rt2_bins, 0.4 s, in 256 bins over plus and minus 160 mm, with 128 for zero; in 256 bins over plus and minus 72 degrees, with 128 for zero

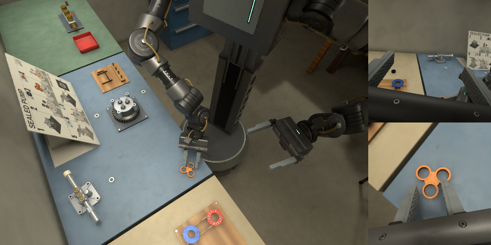R 520 143 25, 54 29 -79, 48 -88 0, 36. L 457 332 304, 84 -54 -7, -55 -84 -5, 110. Base. Camera 811 324 868, -43 -32 -84, -61 79 1

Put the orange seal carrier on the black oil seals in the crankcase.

0 130 129 123 128 128 128 171 128 128 128 128 128 128 0 128 128 128
